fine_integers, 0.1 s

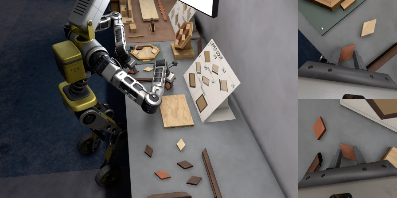R 433 -264 865, 40 11 -91, 27 -96 0, 37. L 324 -18 864, 41 7 -91, 18 -98 0, 37. Base. Camera -359 -1220 1897, 41 60 -69, 83 -56 0
43253,-26443,86473,-29863,-4034,-6478,3723,32440,-1766,86372,-30261,-2744,-6537,3723,0,0,0

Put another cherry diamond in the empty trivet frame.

43318,-26024,87823,-29647,-4798,-6431,3146,32628,-1477,87720,-30223,-2520,-6616,3146,-1,-4,2
